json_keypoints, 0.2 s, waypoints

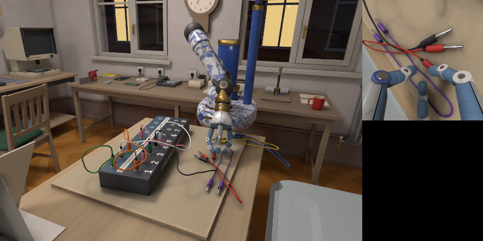R 596 105 45, 55 7 -83, -83 -10 -56, 25, tips 0 -21 147, 18 10 146, -18 11 147. Base. Camera 1405 236 478, -88 -31 -36, -33 94 1
{"arm": {"points": [529.9, 96.8, 145.0, 614.7, 107.1, 57.8, 577.3, 102.4, 32.6], "thumb": [0.0, -20.6, 146.8], "index": [17.6, 10.2, 146.2], "middle": [-18.2, 10.5, 146.9]}, "base": [0.0, 0.0, 0.000]}

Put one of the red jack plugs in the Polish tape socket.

{"arm": {"points": [541.5, 86.8, 143.2, 626.3, 97.8, 56.1, 588.7, 92.8, 30.7], "thumb": [0.0, -20.6, 146.9], "index": [18.0, 10.4, 146.4], "middle": [-18.0, 10.9, 146.5]}}
